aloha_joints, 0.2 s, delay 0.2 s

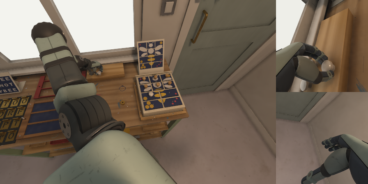R joints 153 -12 -60 123 -57 -9 -17, 430 -356 359, 0 0 -100, 100 0 0, 81, tips 13 -10 103, 18 89 104, 3 90 105, -11 90 102. L joints 145 70 -57 80 -35 -6 -53, 282 658 66, -1 1 -100, -97 -26 1, 25, tips 13 -20 104, 20 -57 105, 5 -57 106, -8 -34 56. Torso joints 797. Base. Head 47 58. Camera 100 52 715, 36 38 -85, 73 -69 0
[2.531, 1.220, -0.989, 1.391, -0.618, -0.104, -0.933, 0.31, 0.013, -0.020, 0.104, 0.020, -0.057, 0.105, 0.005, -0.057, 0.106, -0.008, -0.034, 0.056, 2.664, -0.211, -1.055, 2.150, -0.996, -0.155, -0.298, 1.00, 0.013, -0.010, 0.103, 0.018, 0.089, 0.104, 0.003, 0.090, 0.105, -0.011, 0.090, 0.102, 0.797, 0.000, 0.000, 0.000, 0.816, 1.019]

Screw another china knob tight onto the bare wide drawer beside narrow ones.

[2.531, 1.220, -0.989, 1.391, -0.618, -0.103, -0.933, 0.08, 0.015, -0.044, 0.097, 0.019, -0.046, 0.102, 0.005, -0.044, 0.100, -0.008, -0.034, 0.052, 2.664, -0.211, -1.055, 2.150, -0.996, -0.155, -0.298, 1.00, 0.013, -0.010, 0.103, 0.018, 0.089, 0.104, 0.003, 0.090, 0.105, -0.011, 0.090, 0.102, 0.797, 0.000, 0.000, 0.000, 0.814, 1.018]
